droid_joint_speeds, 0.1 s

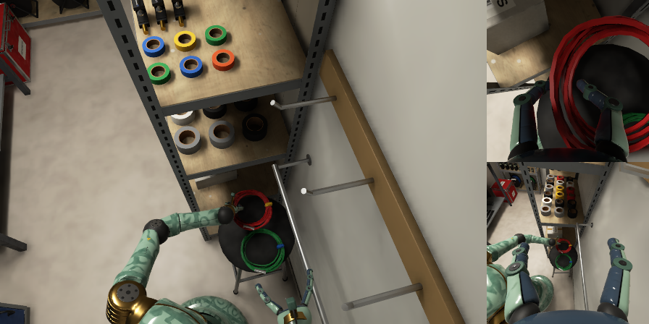R joints 146 39 -40 76 -77 112 -77, 265 -167 904, 68 57 -46, 70 -70 16, 83, tips 0 -50 96, 0 49 97. L joints 62 27 -79 71 -151 58 -16, 544 134 204, 56 10 -82, 25 -97 5, 19, tips 0 15 95, 0 -15 94. Torso joints 321. Camera 153 -152 1579, 38 23 -90, 51 -86 -1

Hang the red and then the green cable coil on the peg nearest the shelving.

[0.00, 0.00, 0.00, 0.00, 0.00, 0.00, 0.00, 0.00, 0.000, 0.000, 0.000, 0.000, 0.000, 0.000, 0.09, 0.59, 0.19, 1.28, 0.13, 0.28, 0.13, 0.96, 0.000, 0.000, 0.000, 0.000, 0.000, 0.000, 0.000]
